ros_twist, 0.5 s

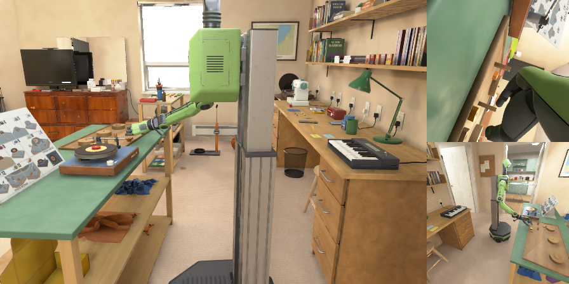R 480 -608 55, 64 -68 -34, 73 69 0, 22, tips 15 21 124, 15 72 125, 6 44 74, -10 40 66. Base. Camera 121 1089 475, -7 -96 -27, -100 7 0

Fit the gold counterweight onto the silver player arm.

twist: {linear: {x: 0.022, y: -0.026, z: -0.056}, angular: {x: 0.02, y: 0.00, z: -0.23}}
gripper: {position: 0.022}
thumb: {thumb_x: 0.000, thumb_y: 0.000, thumb_z: 0.000}
index: {index_x: 0.000, index_y: 0.000, index_z: 0.000}
middle: {middle_x: 0.000, middle_y: 0.000, middle_z: 0.000}
ring: {ring_x: 0.000, ring_y: 0.000, ring_z: 0.000}
cmd_vel: {linear: {x: 0.000, y: 0.000}, angular: {z: 0.000}}
